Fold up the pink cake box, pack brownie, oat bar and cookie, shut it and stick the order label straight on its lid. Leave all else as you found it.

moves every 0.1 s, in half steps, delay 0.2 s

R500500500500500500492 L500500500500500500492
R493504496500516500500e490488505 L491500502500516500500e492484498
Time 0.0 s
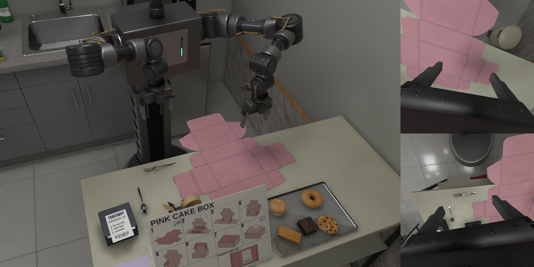C546 R469730501500600500588500547110e421645468 L573750515500600500588500547110e602664565

R483510487500542500483e477484506 L476498503498542499483e487472494
R475514480501564498500e466492500 L461496505498566499500e484472489
R469514478499574498492e464500495 L456496508498574499492e487482488
R469514478501576498500e465500498 L458498506498574499500
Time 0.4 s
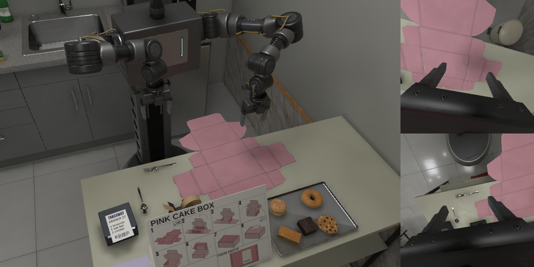C546 R467731499500600500596500526093e417643468 L569750516500600499596500526093e600660564

R475514480500574500491e469500499 L463498506498574499491
R477514480500574500500 L465498506498574499500
R476514482500574500492 L465498506498574499492
R475512480500574500500 L463498506498574499500
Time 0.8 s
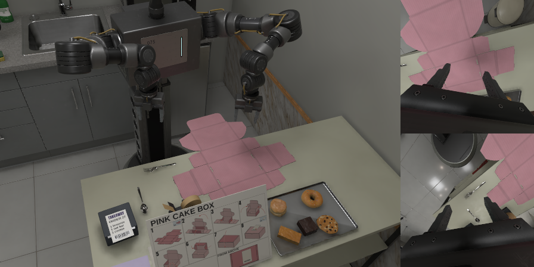C546 R462734495501600500596499472070e411644468 L561749517500600498596499472070e598658562

R473514479500574500491 L461498505501574498491
R471514479500574500500e468510495 L460498507501574498500e481486480
R473514479501574498492e468508497 L460498507501574498492e479484481
R475514480501574498500 L460498507498574499500e479488481
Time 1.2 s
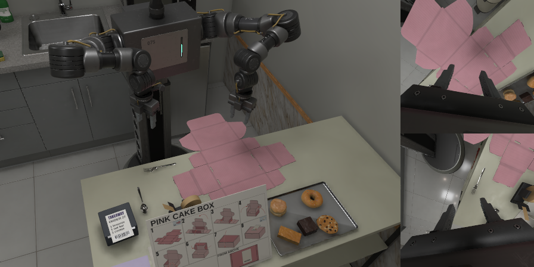C546 R457737492501600500576499435059e405647466 L555749518500600498576499435059e595657559

R474514482500574500492 L460498507498574499492e480492482
R473516479500574500500 L460498507501574498500e481494480
R473514479500574500491 L463498506501574498491e477492479
R473516479500574500500 L460498507501574498500e477492479
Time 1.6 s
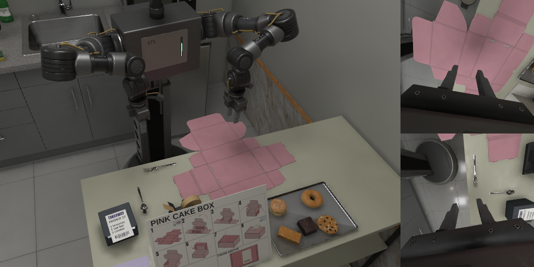C546 R452740487501600499532499405036e399649465 L547749519500600497532498405036e592655555

R473514479500574500492 L461498505500574500492e477490480
R473514479500574500500 L460498507501574498500
R473512479500574500491 L462498507501574498491
R475514480500574500500 L462498507501574498500
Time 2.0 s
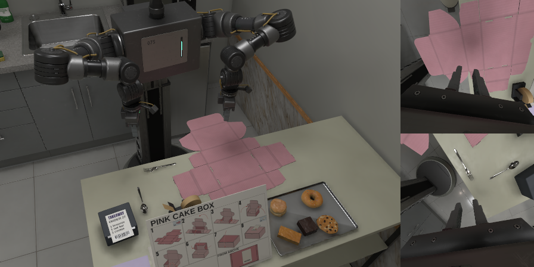C546 R447742484501600499490500401026e393651465 L540749520499600498490498401026e587653551

R475514480500574500492 L465498506502574501492
R474514482500574500500 L465498506502574499500
R474514482502574501492e472510504 L462498507502574499492e471488479
R473514479502572501500 L460498509501572498500e465486477
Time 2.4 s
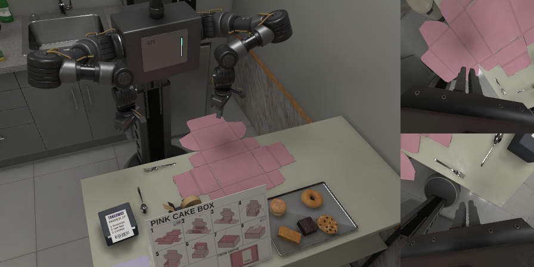C546 R442745480501600499445500417008e387655465 L533748521500600499445499417008e583652547

R473514479500570500500 L458498508502570501500e468488480
R477512485500554500500 L467498505502554501500
R488508490500532500500 L480498502502532501500
L496500501500512500500
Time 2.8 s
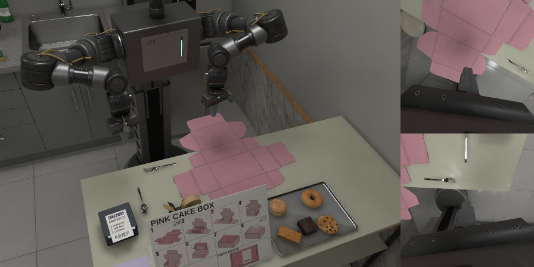C546 R437748476501600500413501451000e381657466 L525748523500600500413500451000e577650543

R500500500499504502500
hold
hold
hold
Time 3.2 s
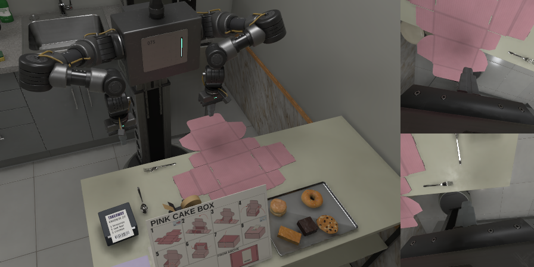C546 R437748476500600500411500454000e381658466 L525748523500600500411500453000e576650543

hold
B500500505
B500500512
B500500521
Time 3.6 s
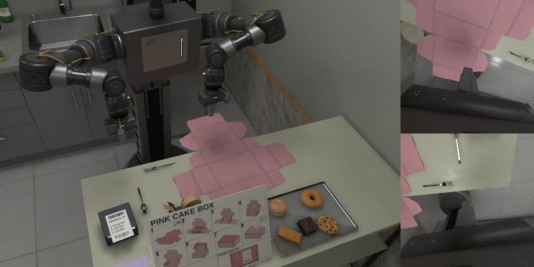C546 R437748476500600500411500453000e381657466 L525748523500600500412500453000e576650543

R504498501500498500500 B500500529
L501500502 B500500538
B500500546
R502500501 L501498502 B500500553
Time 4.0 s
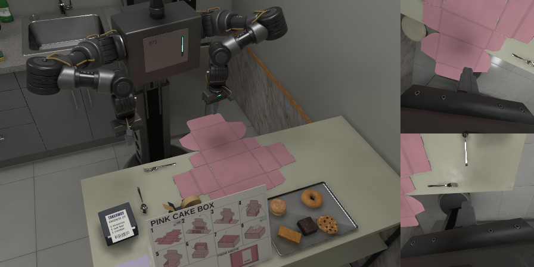C546 R447748475500600500416500446000e392657460 L531748528500600500416500446000e580650553

R502500501 B500500559
B500500565
B500500570
R502500501 L501500502 B500500575
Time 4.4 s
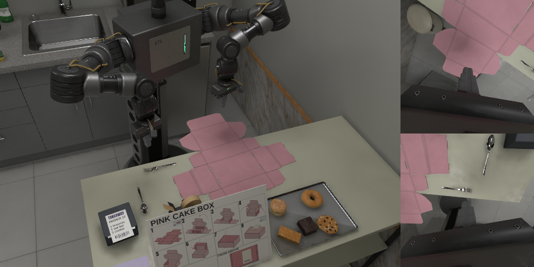C546 R470748475500600500428500431000e416657451 L543748544500600500427500431000e586650574

B500500580
B500500583
B500500585
B500500587
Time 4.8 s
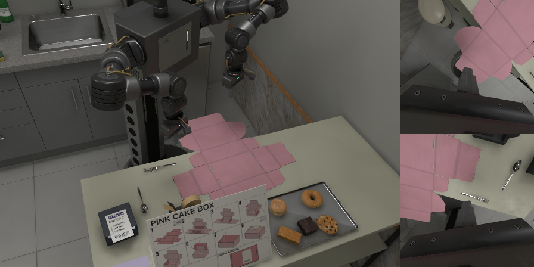C546 R498748481500600500445500416000e449658445 L553748565500600500445500417000e588650603

R499498502 B500500587
B500500588
B500500588
B500500585
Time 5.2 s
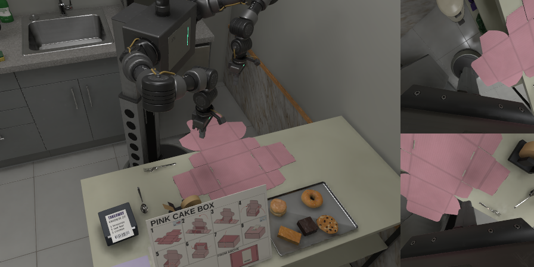C546 R523748493500600500465500406000e488657448 L558748586500600500465500406000e582650635

B500500584
B500500579
B500500576
B500500571
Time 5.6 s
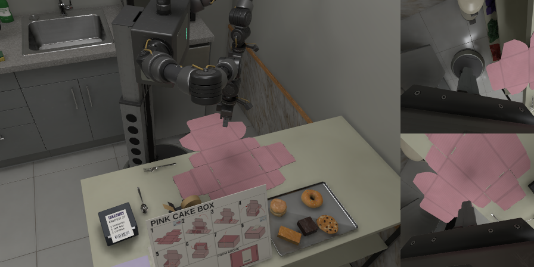C546 R545748511500600500488500401000e522657460 L557748610500600500488500401000e570650664

B500500564
B500500558
R499500498 B500500552
L501500498 B500500545
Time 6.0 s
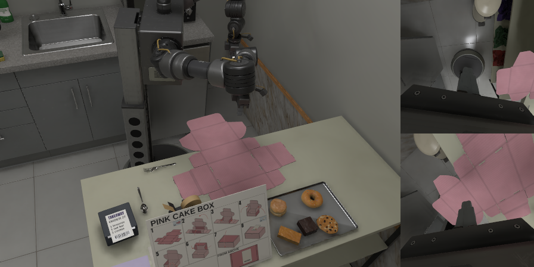C546 R561748531500600500509500400000e547657474 L553748631500600500508500400000e556650683

R499500498 B500500537
B500500529
B500500521
R499500498 L499500498 B500500512
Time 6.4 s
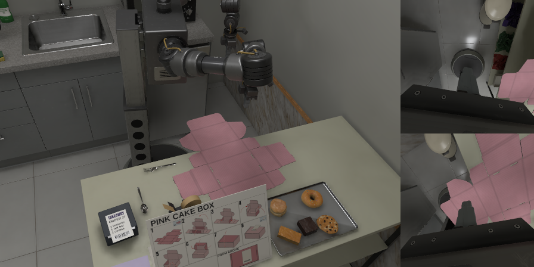C546 R567748542500600500519500402000e560657485 L549748640500600500518500402000e545650694

B502500507
B511500513
L502500499 B526501529
L507502504 B541502546
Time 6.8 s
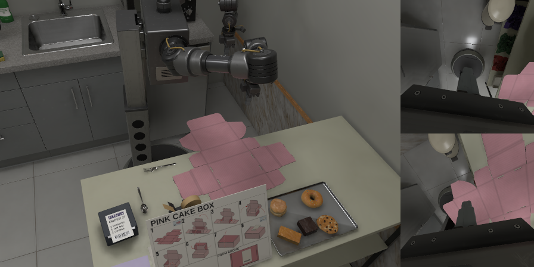C546 R569748544500600500521500402000e565658488 L548748642500600500521500402000e544650697

R514504510 L512506510 B552503559
B559503565
B562504569
L496498501 B558503566
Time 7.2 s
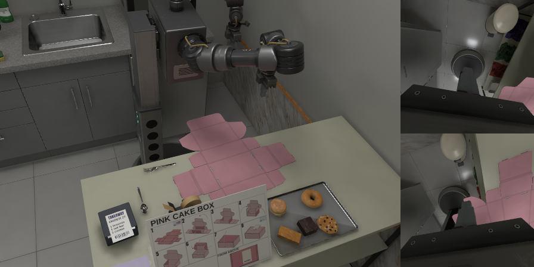C546 R597748568500600500536500407000e600658512 L560748662500600500536500407000e546650714

B549503557
B538502543
B524501526
R493498494
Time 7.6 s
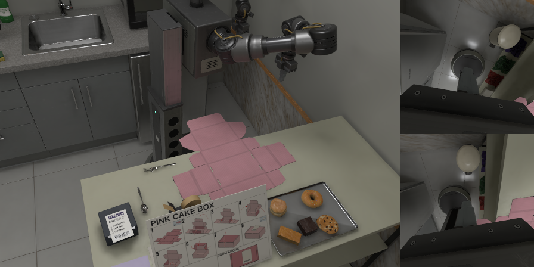C546 R621748600500600499552500415000e632657543 L569748686500600499552500415000e545650733

R493498489 L497496491 B501500496
B500500489
R497498495 B502500482
L503502503 B504500476
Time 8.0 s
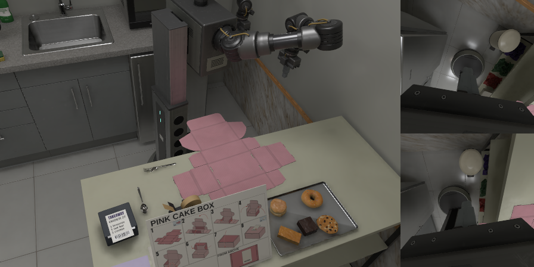C546 R620748598500600500551500414000e634658544 L570747684500600500551500414000e547650735

R505502504 B505500469
B506500462
L499498496 B506500456
B507500450
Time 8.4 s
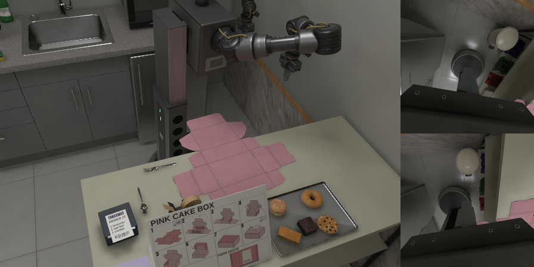C546 R621748588500600500543500410000e630658534 L579748679500600500542500409000e559650731

R499500498500502500500 B508500445
B510500439
R502500501 L502502501 B510500435
L501500498 B511500430
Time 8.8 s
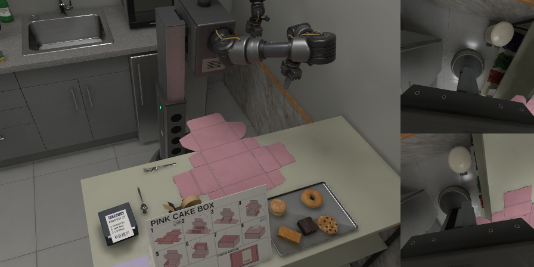C546 R619748573500600500529500404000e619658516 L589748668500600500530500404000e579650722

B511500425
B512499422
R499500498 B512499418
L500500500500502500500 B513499416
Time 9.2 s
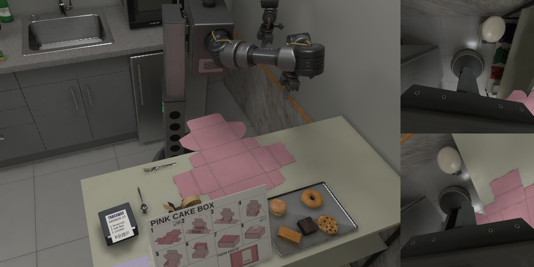C546 R610748548500600500506500400000e600658495 L604748647500600500506500400000e604650705

B513499414
B514499411
B514499408
B514499409
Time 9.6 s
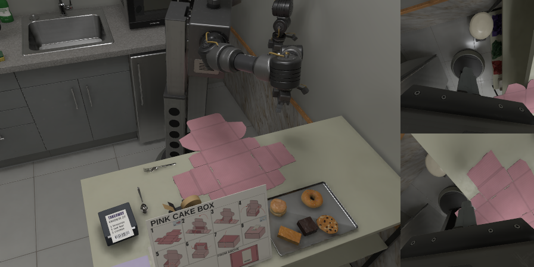C546 R598748527500600500484500401000e573658476 L614748626500600500484500401000e628650679

B513499409
B514499408
B514499410
B514499411
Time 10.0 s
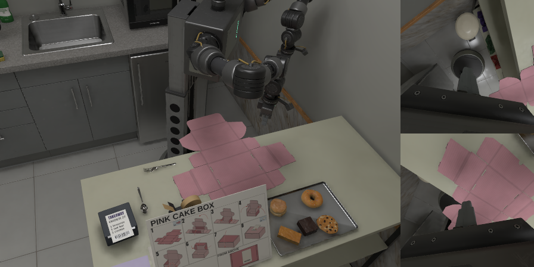C546 R578748507500600500460500409000e540658464 L618748598500600500459500409000e645650646

B513499411
B513499413
B512499417
B512499421
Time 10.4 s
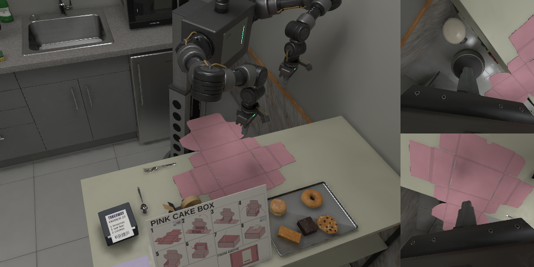C546 R554748493500600500438500421000e507658461 L616748571500600500438500422000e654650611

B512499425
B511499428
B510499433
B509499439
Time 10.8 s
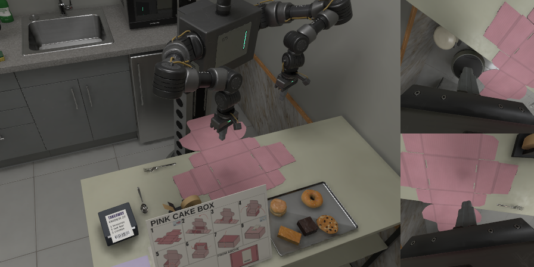C546 R531748486500600500423500437000e478658464 L608748549500600500422500437000e654650579

B509499444
L501500502 B508499449
R502500501 B507500455
R502500501 B506500462
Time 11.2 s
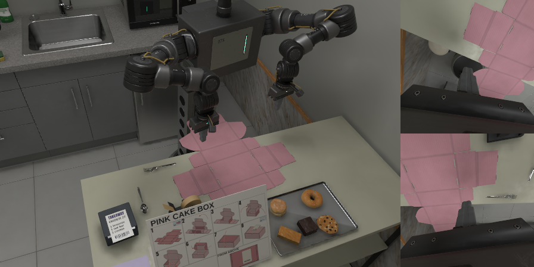C546 R511748484500600500412500452000e457658472 L598748532500600500412500452000e649650556

B505500467
B504500474
R502498501 L501500502500498500500 B503500481
B502500487
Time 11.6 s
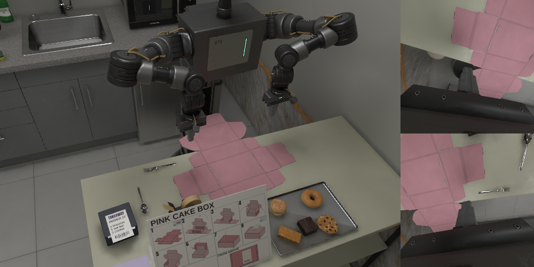C546 R501748484500600500409500460000e445658477 L592748525500600500408500460000e645650543

R504500499 L503500503
hold
hold
hold
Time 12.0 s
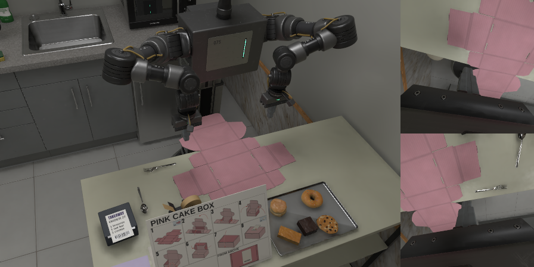C546 R499748484500600500408500461000e443658479 L591748524500600500408500461000e644650540

hold
R505540506 L498540508
R511580514500498500500 L498580514
R513612519 L500612521500498500500
